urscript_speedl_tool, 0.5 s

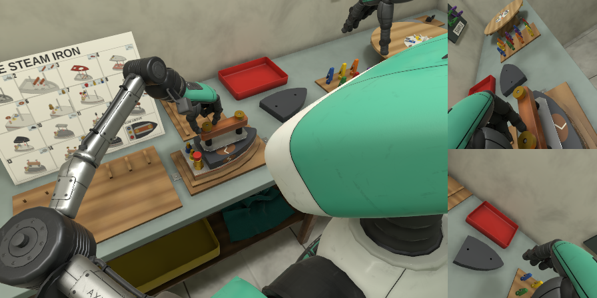R 319 352 651, 0 100 0, -45 0 89, 96, tips 15 -12 123, 21 106 124, 4 106 125, -13 107 122, -28 104 102. L -52 504 529, 3 100 3, -80 4 -60, 19, tips 15 -23 125, 15 -71 126, 6 -43 74, -10 -40 66, -21 -39 59. Base. Camera 655, -1 75 67, 100 2 0

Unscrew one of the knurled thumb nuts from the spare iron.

speedl(in_tool([0.000, 0.000, 0.000, 0.00, 0.00, 0.00]), a=5) # right
rq_move(0) # right
set_thumb([0.000, 0.000, 0.000]) # right
set_index([0.000, 0.000, 0.000]) # right
set_middle([0.000, 0.000, 0.000]) # right
set_ring([0.000, 0.000, 0.000]) # right
set_little([0.000, 0.000, 0.000]) # right
speedl(in_tool([0.002, 0.001, -0.001, 0.02, 0.02, 0.61]), a=5) # left
rq_move(206) # left
set_thumb([0.000, 0.000, 0.000]) # left
set_index([0.000, 0.000, 0.000]) # left
set_middle([0.000, 0.000, 0.000]) # left
set_ring([0.000, 0.000, 0.000]) # left
set_little([0.000, 0.000, 0.000]) # left
set_base([0.000, 0.000, 0.000])
